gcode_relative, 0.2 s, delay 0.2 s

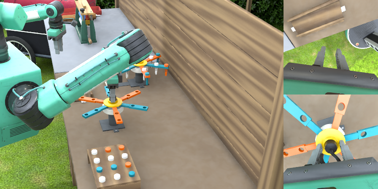R 502 -50 151, 0 2 -100, 45 89 1, 46. L 438 343 256, 1 -1 -100, -77 -64 0, 28. Base. Camera -304 -1392 1038, 51 71 -49, 81 -58 1

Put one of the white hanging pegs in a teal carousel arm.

T1 G91 G1 X-0.5 Y-0.3 Z38.4
